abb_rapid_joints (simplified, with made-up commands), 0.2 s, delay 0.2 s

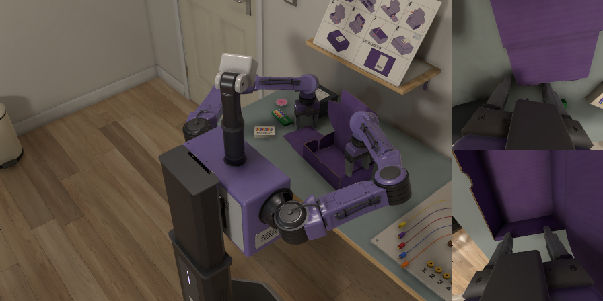R joints 107 28 73 92 -45 -97 7, 515 -80 868, 0 1 -100, 99 -13 0, 66. L joints 94 41 75 69 -54 -95 -61, 612 294 792, 1 0 -100, -89 45 0, 66. Torso joints 630. Base. Camera -569 -929 2125, 40 64 -65, 82 -57 -6
T_ROB_R: MoveAbsJ [107.3,27.8,73.1,91.8,-45.1,-97.2,7.5], v10, fine, tool0;
T_ROB_R: g_MoveTo 65.9;
T_ROB_L: MoveAbsJ [94.2,41.3,74.8,69.2,-54.0,-95.2,-61.1], v10, fine, tool0;
T_ROB_L: g_MoveTo 66.5;
Set_torso [630.5];
Set_base [0.0,0.0,0.0];

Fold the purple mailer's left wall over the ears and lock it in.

T_ROB_R: MoveAbsJ [105.9,27.6,72.6,91.5,-46.8,-95.9,7.0], v30, fine, tool0;
T_ROB_L: MoveAbsJ [94.8,40.7,74.8,68.5,-52.9,-96.0,-60.8], v20, fine, tool0;
T_ROB_L: g_MoveTo 66.4;
Set_torso [629.4];
Set_base [0.1,0.0,0.0];
